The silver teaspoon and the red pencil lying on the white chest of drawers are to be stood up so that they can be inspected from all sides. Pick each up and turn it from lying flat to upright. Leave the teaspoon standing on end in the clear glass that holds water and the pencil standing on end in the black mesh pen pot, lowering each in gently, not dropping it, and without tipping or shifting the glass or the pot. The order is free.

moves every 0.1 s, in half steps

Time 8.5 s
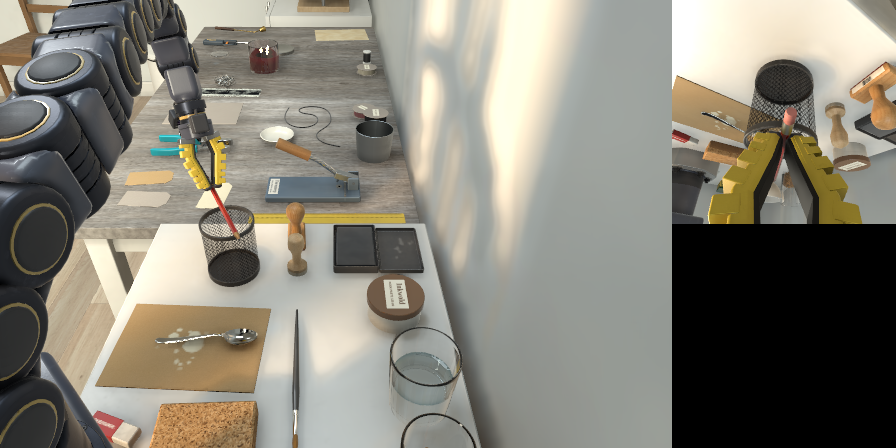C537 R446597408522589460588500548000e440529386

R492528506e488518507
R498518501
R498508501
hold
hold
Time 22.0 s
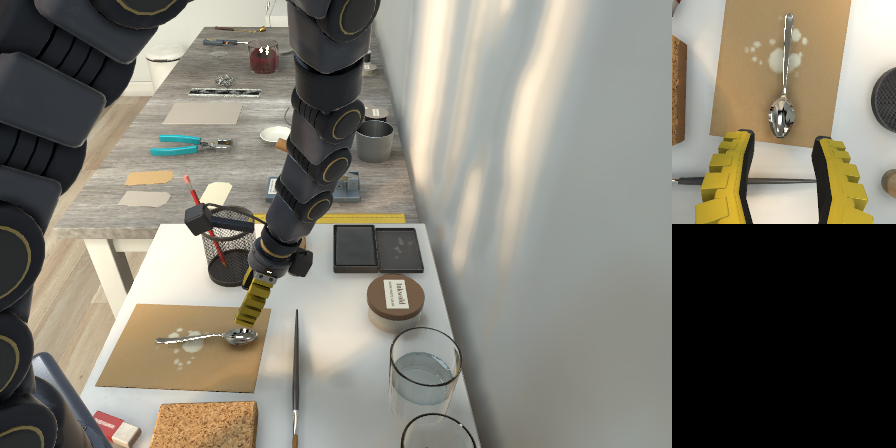C537 R467609357457590500500500600042e494516342

R496514498499500498500
hold
R500500500
hold
R497510500
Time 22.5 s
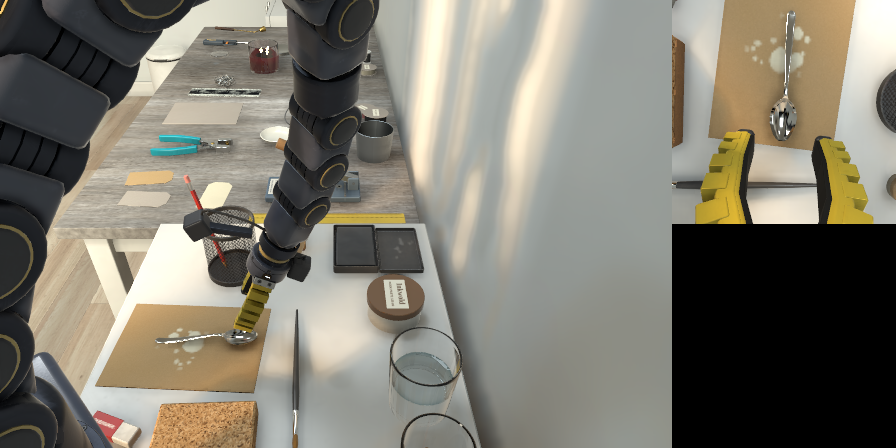C537 R467610357458591500500500600042e494517343

R490530500500498500500
R484546499
R483550498
R487544500
R493536500
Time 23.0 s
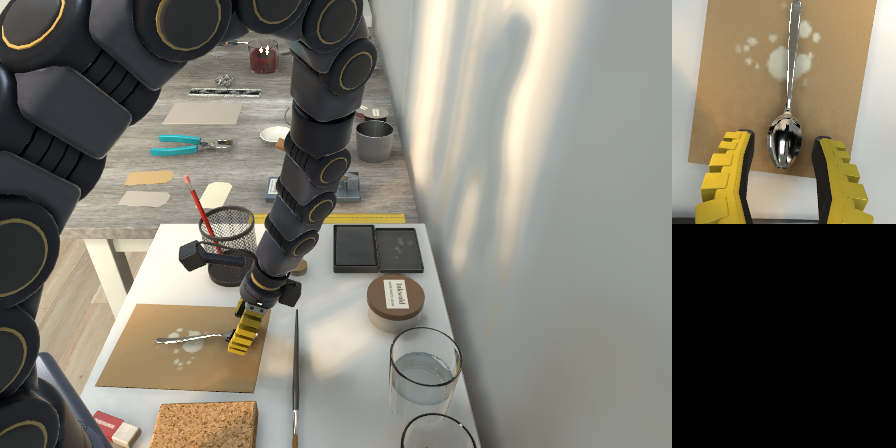C537 R464622356458591499499500600042e494528347

R494526499
R497518500
R500512500
hold
hold
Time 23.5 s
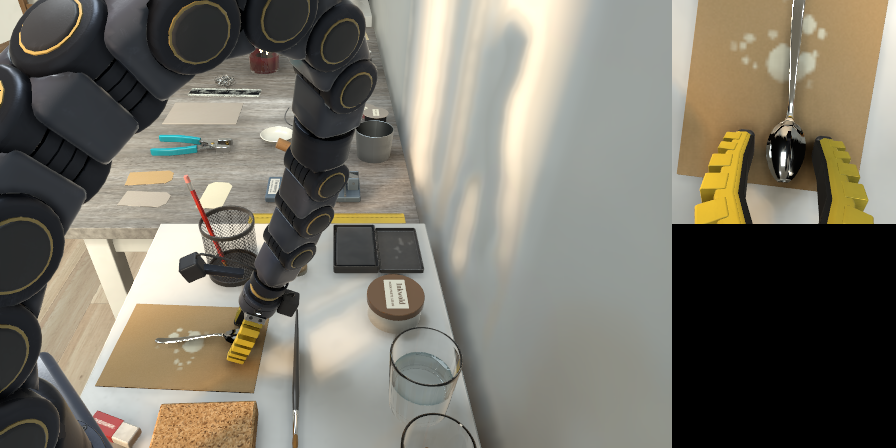C537 R463625356458591499499500600042e495532349

hold
R501498502500500500490
R501498502500500500490
R500500500500500500463
hold
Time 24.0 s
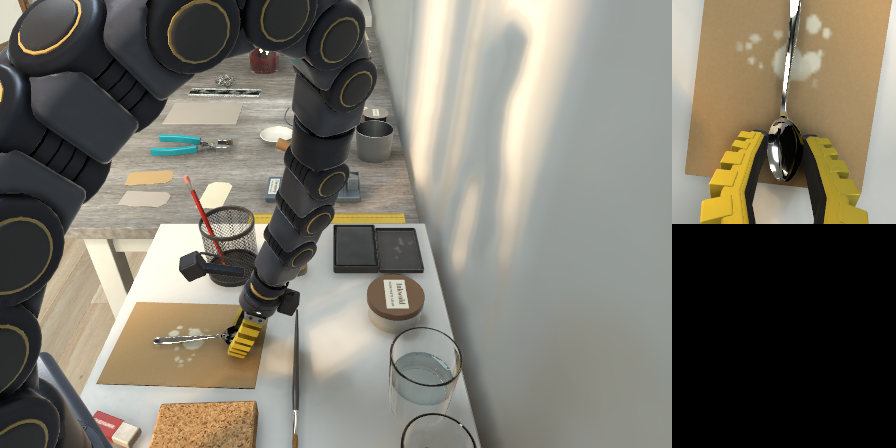C537 R463625356458591499499500600024e495532349

hold
hold
hold
hold
R500500500
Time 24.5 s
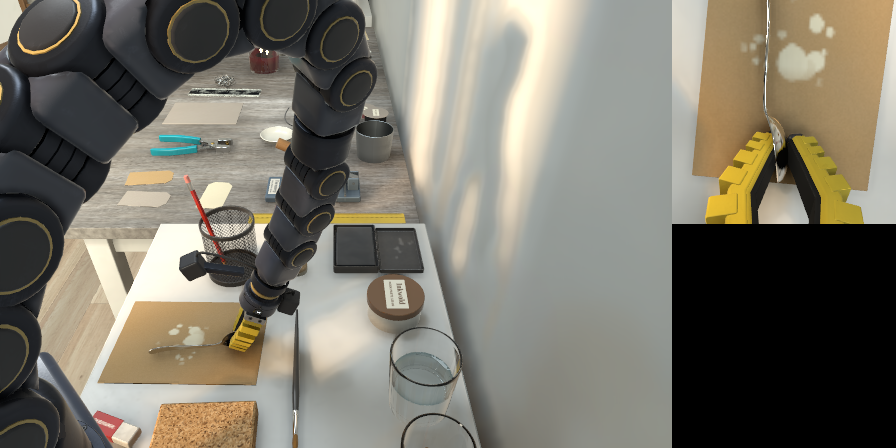C537 R463625357458591499499500600002e495532348

R502490499
R502474499
R506456495498502494500
R510440490495506486500
R520426483490512480500
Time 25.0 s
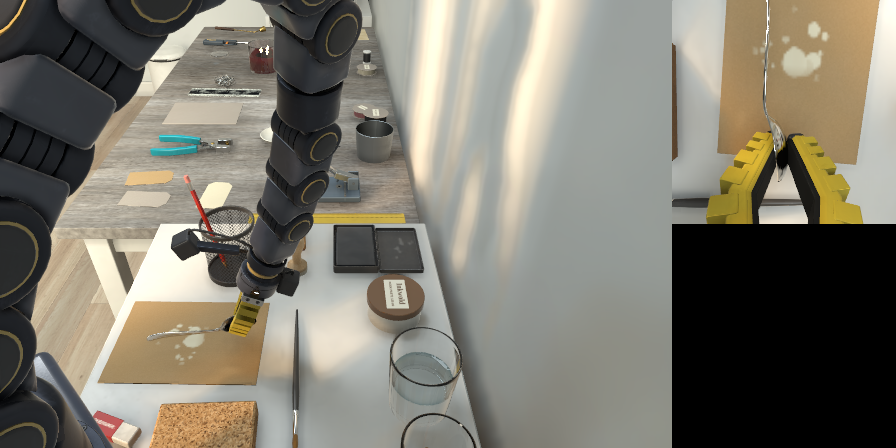C537 R465614355464593498502503600001e491521347

R532416479486514475500
R540418477484516472500
R546424475486516471500
R549432476486516471500e444436482
R552438476484516469500
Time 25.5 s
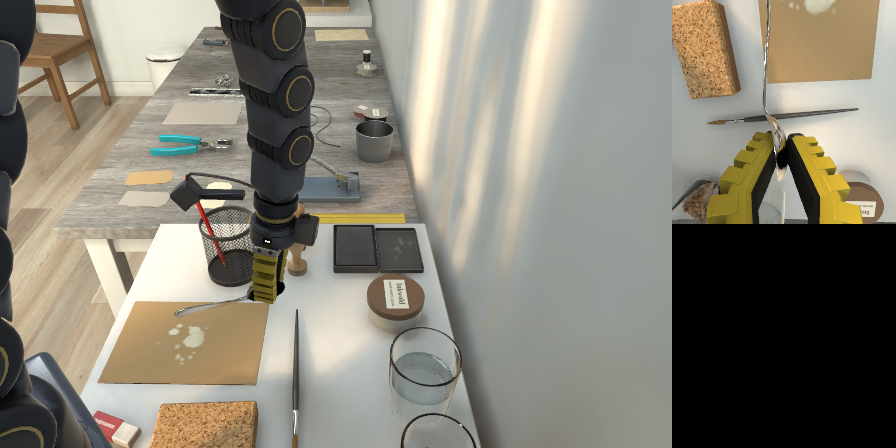C537 R477593348490599489519513597001e475498342

R552444476484516469500
R553448478486516471500
R553452478486516471500
R553454480486516471500
R551458482484516469500
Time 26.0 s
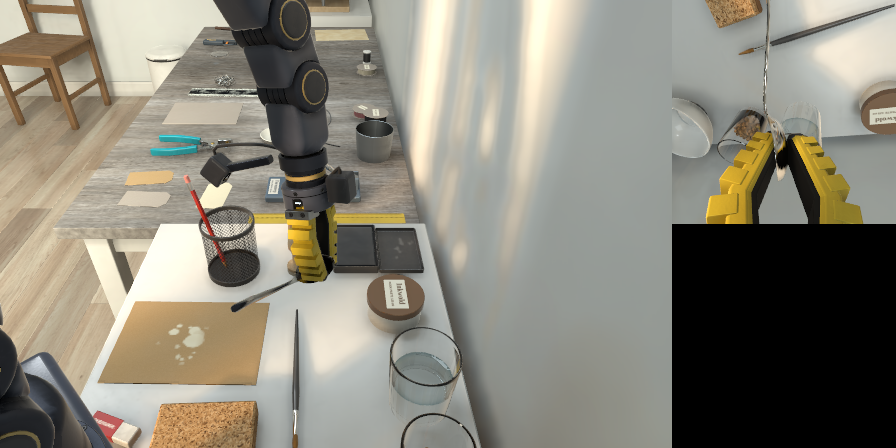C537 R492579342514596475538518591001e461490341

R550464480484516469500
R550468483484516469500
R548470484486516471500
R548474487487516470500
R545478486486516471500
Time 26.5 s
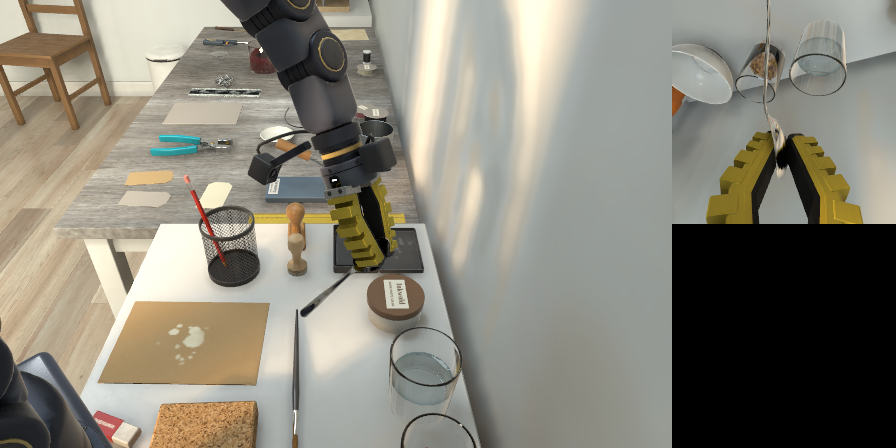C537 R506571338535584459557516581001e454495346

R542482486484516469500
R540486490484516469500
R536490495486516471500e502538523
R532494493486516471500e511532522
R529498496488514471500e513532520
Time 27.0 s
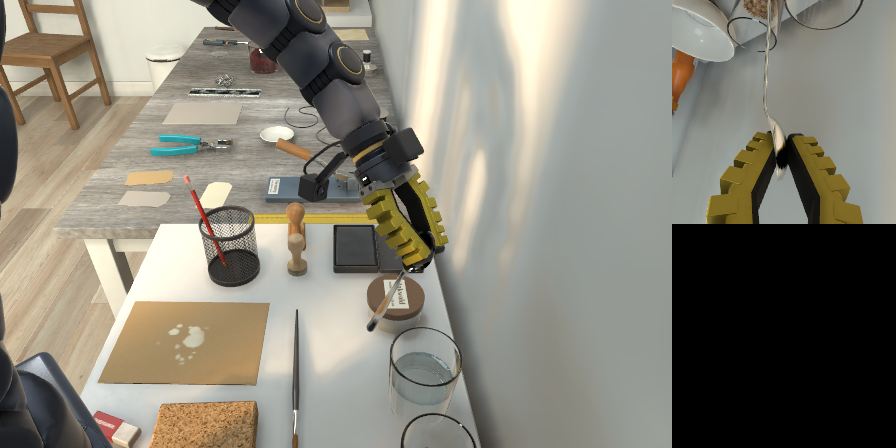C537 R516568335549565441572509569001e453505352

R523504500488512474500e513536520
R514508502489512478500e512534519
R508510501491510482500e510528517
R504516502494508485500e511524514
R501518502496506488500
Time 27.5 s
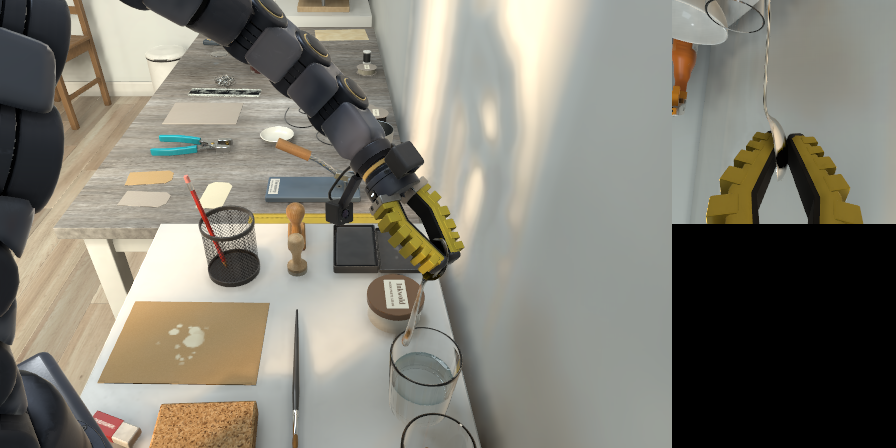C537 R519570336553551432578501562001e456513357

R500510503
hold
hold
hold
R503506500502502496500
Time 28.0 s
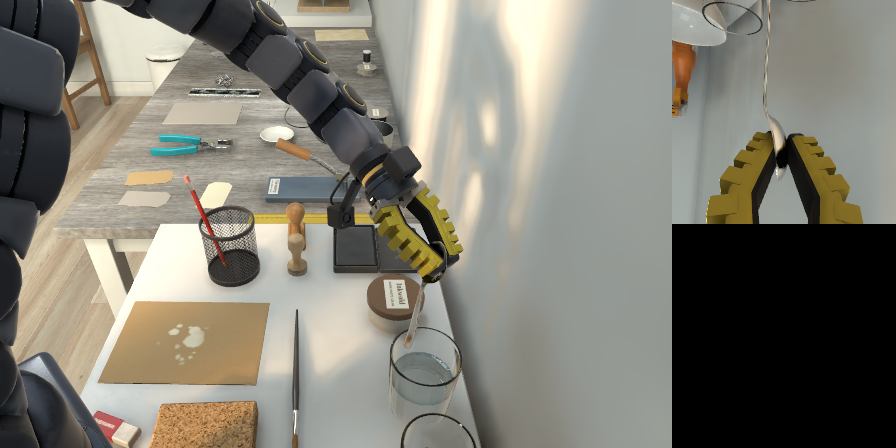C537 R519572336554549431579499561001e457515358

R507512502503504490500e509510506
R504518499505506484500e506514508
R498524497509506478500e497522510
R491530494510506477500e489528508
R485536494510508477500e486532511
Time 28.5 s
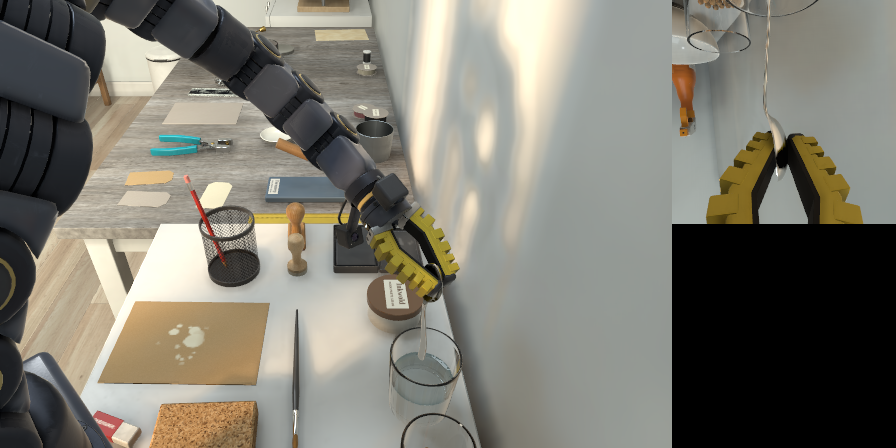C537 R518578335558544431581481556001e456520360

R481540494510508477500e486534511
R480544493510506480500e484538512
R478544491508506481500e486538511
R480544490507506482500e490538510
R487540492504504489500e501532512
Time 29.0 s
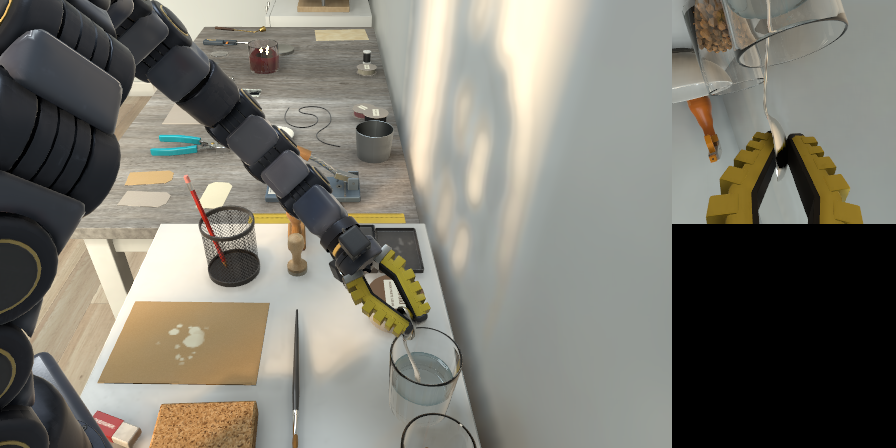C537 R513590333561538431579462549001e453531363

R493536498e510522510
R496530498e513518508
R499522498e510514507
R500516500
R500514500
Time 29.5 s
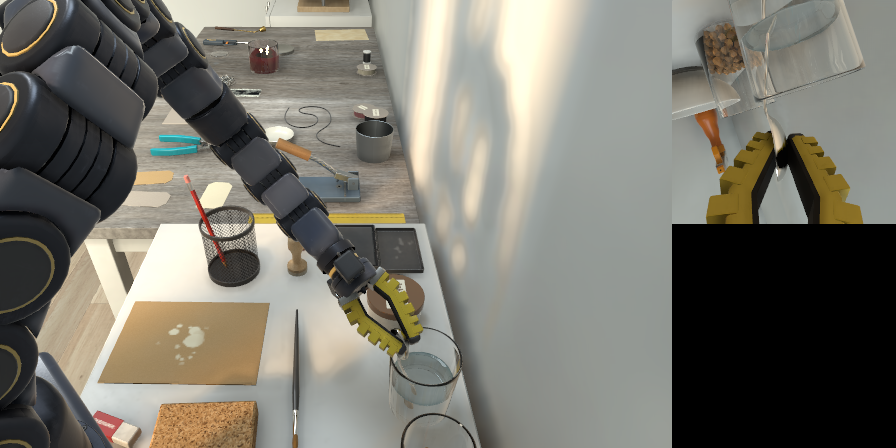C537 R512597332561538431579462549001e455536365

hold
hold
hold
R500504500500500500540
R500504500500500500540
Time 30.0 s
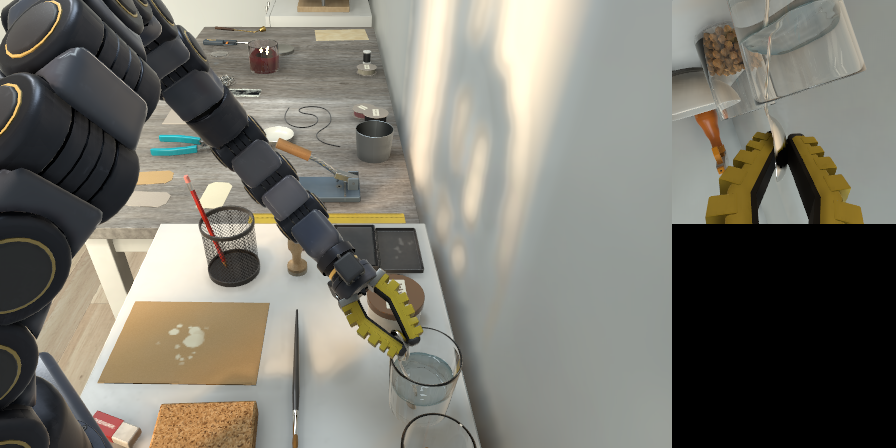C537 R512597333561538431578461549010e456536365

R500502500501500502540
R500500500500500500529
R500500500
hold
R495492504
